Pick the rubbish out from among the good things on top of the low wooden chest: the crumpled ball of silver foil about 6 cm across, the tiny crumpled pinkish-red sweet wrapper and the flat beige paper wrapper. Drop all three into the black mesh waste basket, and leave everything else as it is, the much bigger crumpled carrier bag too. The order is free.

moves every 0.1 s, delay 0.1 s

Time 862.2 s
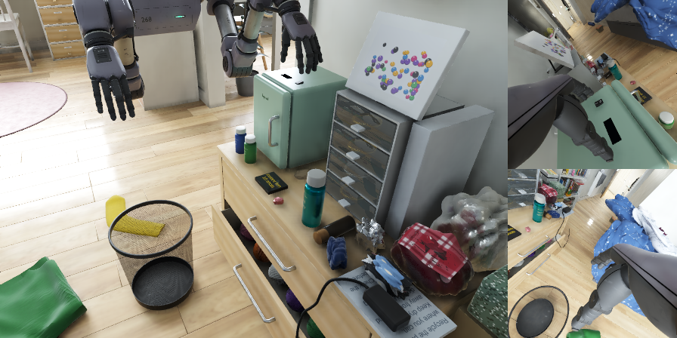C534 R420586451500600500545500411096t515488623i526605624m505606625r484606622l460602603e399600521 L530578505500600500455500589096t515512623i526395624m505394625r484394622l460398603e487593560

hold
Rm500498500
Rm500481499r501490501l500498501
Rm500456485r504458494l505476507
Rm500445462r505437467l511447495
Ri500499500m500458456r504449447l512440467
Rm500482469r501477457l507461453
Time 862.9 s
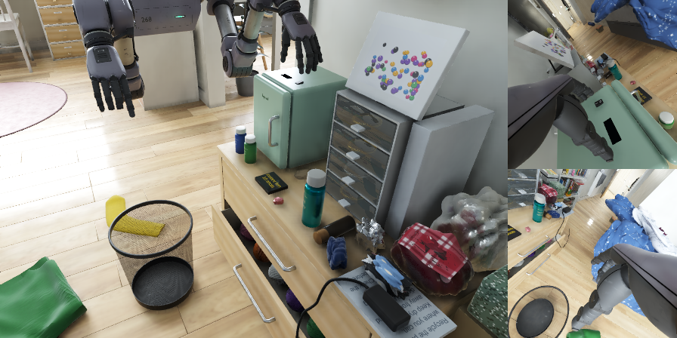C534 R420586451500600500545500411076t515488623i526605624m505553600r489550603l469561606e399600521 L530578505500600500455500589096t515512623i526395624m505394625r484394622l460398603e487593560

Rr500496479l502489465
Ri500501500m500499494r500499493l499501485
Ri500499501m500500495r500500495l500501494
R495503503500502500500t500503501i499492501
R488509508500504500500t500507501i499488501r500501498
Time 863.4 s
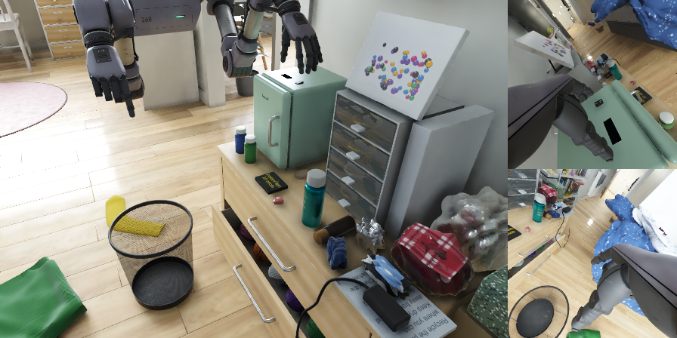C534 R419586451500600500545500410071t515488623i526604625m505544575r489539567l473538561e399600521 L530578505500600500455500589096t515512623i526395624m505394625r484394622l460398603e487593560

R480515514500507500500t500510501i499488500
R473520519500510500500t500511501i499490500
R468523522500511500500t500510500i499490500
R465525523500512500500t500511500i499489500
R465525523501512500500t500511500i499490500
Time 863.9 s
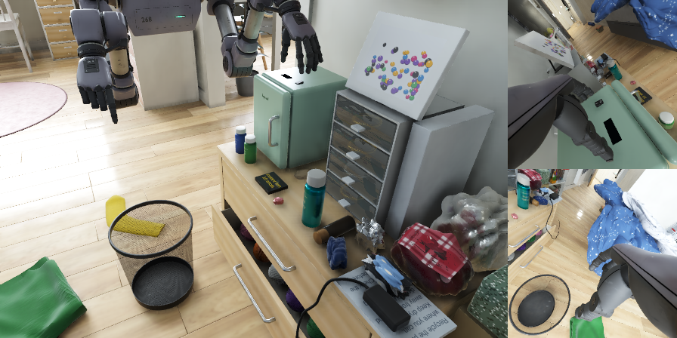C534 R406596460500600499529499404047t515503625i524585626m505544574r489540566l473537560e391610530 L530578505500600500455500589096t515512623i526395624m505394625r484394622l460398603e487593560

R464527524501513500500t500511500i500495500
R465526524500513501500t499500500i500499500
R464526525500513501500t500509499i499489498m500500498r500500499l500500499
R465526524501512500500t500498500i500498500m500499500r500499500l500501500
R464526524501512500500t500502500m500500501r500499500
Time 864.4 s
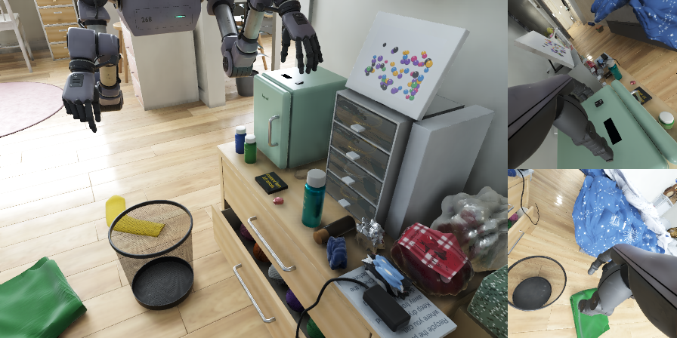C534 R386610474500600499505499400029t515514624i523573625m505544573r489540566l473537559e370621548 L530578505500600500455500589096t515512623i526395624m505394625r484394622l460398603e487593560

R464525524500513500500t500503500i500500501m500500501r500500501
R465526524500513500500t500503500i500502500r500501500
R466526523500512500500l500499500
R468523521500511500500
R472520518500510500500
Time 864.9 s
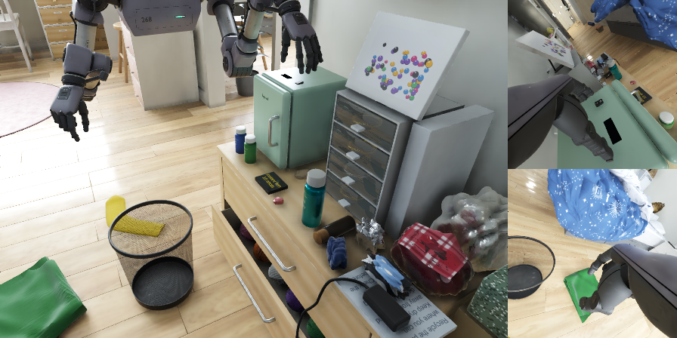C534 R367625487500600500481500402029t515516624i523576626m505544574r489540566l473538560e337619569 L530578505500600500455500589096t515512623i526395624m505394625r484394622l460398603e487593560

R478516515500508500500
R483513512501506500500
R487510509501505500500
R492506505
R497502502
